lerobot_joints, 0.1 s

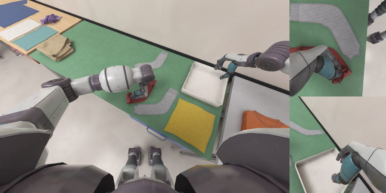R joints 22 94 -31 122 56 -42 47, 535 -480 1026, 1 0 -100, 100 1 1, 55, tips 21 20 153, 30 96 155, 6 96 154. L joints 61 29 -82 108 52 -104 -8, 454 88 836, -8 78 -62, -6 62 79, 0, tips 21 -46 154, 30 -64 155, 6 -62 153. Torso joints 554. Base. Head 0 63. Camera 111 0 1514, 45 0 -89, 0 -100 0
{"right_j1.pos": 21.9, "right_j2.pos": 94.4, "right_j3.pos": -30.8, "right_j4.pos": 122.0, "right_j5.pos": 55.5, "right_j6.pos": -41.7, "right_j7.pos": 47.0, "right_grip.pos": 47, "right_thumb_x.pos": 21.2, "right_thumb_y.pos": 20.2, "right_thumb_z.pos": 153.0, "right_index_x.pos": 29.8, "right_index_y.pos": 95.8, "right_index_z.pos": 154.5, "right_middle_x.pos": 5.5, "right_middle_y.pos": 96.3, "right_middle_z.pos": 154.2, "left_j1.pos": 60.6, "left_j2.pos": 28.7, "left_j3.pos": -81.8, "left_j4.pos": 107.5, "left_j5.pos": 52.0, "left_j6.pos": -103.8, "left_j7.pos": -7.7, "left_grip.pos": 0, "left_thumb_x.pos": 20.5, "left_thumb_y.pos": -46.2, "left_thumb_z.pos": 153.9, "left_index_x.pos": 30.2, "left_index_y.pos": -64.1, "left_index_z.pos": 155.1, "left_middle_x.pos": 6.2, "left_middle_y.pos": -62.2, "left_middle_z.pos": 153.4, "t1.pos": 554.1, "forward.pos": 0.0, "left.pos": 0.0, "turn_left.pos": 0.0, "pan.pos": 0.0, "tilt.pos": 62.9}

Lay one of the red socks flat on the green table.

{"right_j1.pos": 21.9, "right_j2.pos": 94.5, "right_j3.pos": -30.8, "right_j4.pos": 122.0, "right_j5.pos": 55.5, "right_j6.pos": -41.7, "right_j7.pos": 47.1, "right_grip.pos": 47, "right_thumb_x.pos": 21.1, "right_thumb_y.pos": 19.9, "right_thumb_z.pos": 153.1, "right_index_x.pos": 29.8, "right_index_y.pos": 96.0, "right_index_z.pos": 154.6, "right_middle_x.pos": 5.5, "right_middle_y.pos": 96.8, "right_middle_z.pos": 154.4, "left_j1.pos": 60.7, "left_j2.pos": 29.0, "left_j3.pos": -81.6, "left_j4.pos": 107.8, "left_j5.pos": 52.2, "left_j6.pos": -103.8, "left_j7.pos": -7.7, "left_grip.pos": 3, "left_thumb_x.pos": 21.9, "left_thumb_y.pos": -44.8, "left_thumb_z.pos": 152.8, "left_index_x.pos": 29.9, "left_index_y.pos": -73.8, "left_index_z.pos": 155.6, "left_middle_x.pos": 6.1, "left_middle_y.pos": -73.4, "left_middle_z.pos": 154.9, "t1.pos": 554.1, "forward.pos": -0.1, "left.pos": 0.0, "turn_left.pos": 0.0, "pan.pos": 0.0, "tilt.pos": 62.9}
